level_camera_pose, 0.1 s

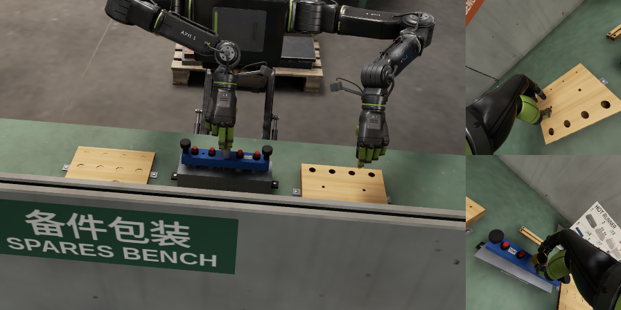R 19 910 1043, -2 100 0, -8 0 -100, 25, tips 15 25 124, 24 66 125, 6 65 125, -11 43 56, -21 40 52. L 375 941 1015, 1 100 0, 8 0 100, 11, tips 14 -28 124, 15 -65 125, 7 -44 74, -10 -40 66, -22 -39 59. Base. Camera 1869, 3 68 73, 100 -4 0
R505728511498600500492500400025t500500500i500500500m500500500r500500500l500500500 L594735504501600500508500600011t500500500i500500500m500500500r500500500l500500500 B500500500

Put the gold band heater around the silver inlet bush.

R505731511498600500492500400010t501514497i499492498m500493497l501500500
